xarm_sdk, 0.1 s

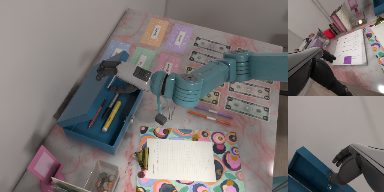R 634 -539 212, 51 -54 -67, 46 -49 74, 34, tips 15 23 124, 21 71 126, 4 71 125. L 407 -39 160, 0 0 -100, -100 0 0, 96, tips 15 12 123, 21 -106 124, 4 -106 125. Camera 775 -65 815, -28 -52 -80, -90 43 4
right.set_servo_cartesian([633.9, -538.9, 211.9, 132.2, -0.1, 43.6])
right.set_gripper_position(298)
right.move_thumb(14.7, 22.7, 124.1)
right.move_index(20.8, 71.2, 125.8)
right.move_middle(4.5, 71.5, 125.4)
left.set_servo_cartesian([407.2, -39.5, 160.3, -180.0, 0.0, -90.0])
left.set_gripper_position(850)
left.move_thumb(15.2, 12.0, 123.1)
left.move_index(21.2, -105.7, 124.2)
left.move_middle(4.1, -106.2, 125.3)

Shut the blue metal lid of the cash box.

right.set_servo_cartesian([620.5, -525.1, 183.7, 133.1, -0.2, 43.5])
right.set_gripper_position(404)
right.move_thumb(14.7, 14.7, 124.1)
right.move_index(20.8, 75.6, 125.8)
right.move_middle(4.5, 76.2, 125.4)
left.set_servo_cartesian([407.6, -39.6, 160.0, -180.0, 0.0, -90.0])
